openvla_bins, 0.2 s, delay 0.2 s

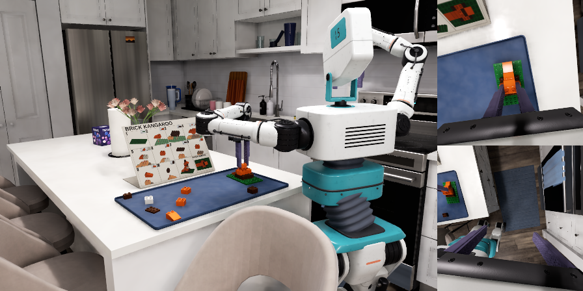R 596 -277 1641, 2 98 22, 94 -9 32, 128. L 113 86 1664, 2 98 22, 84 -14 53, 30. Base. Camera 527, -2 -98 -22

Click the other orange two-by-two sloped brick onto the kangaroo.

128 128 128 128 128 128 255 128 133 129 128 128 128 0 128 128 128
